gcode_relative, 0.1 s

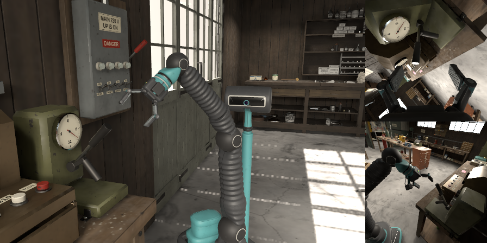R 130 -444 1157, 11 -73 -68, 19 69 -70, 96. Camera 1038 -701 1331, -88 42 -21, 43 90 -1

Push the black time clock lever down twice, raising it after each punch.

M2
